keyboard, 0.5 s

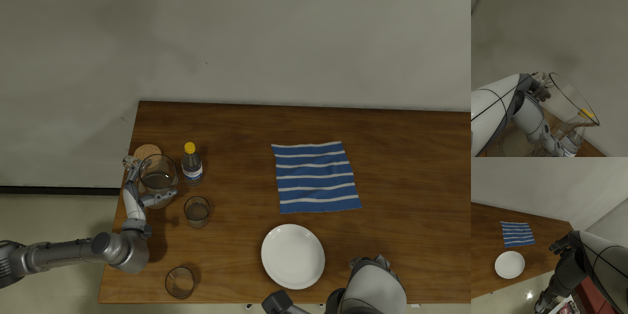R 179 480 58, 0 100 0, 70 0 71, 104, tips 9 -10 133, 25 112 135, 7 113 135, -11 113 131. L -175 793 415, 57 25 78, 74 27 -62, 98, tips 8 13 132, 23 -101 136, 6 -102 136, -12 -106 132. Camera 977, 5 85 52, 100 -6 0

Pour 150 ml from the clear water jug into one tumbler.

L> a8 r3 w4 k6 l13 x15 middle 1 2 0
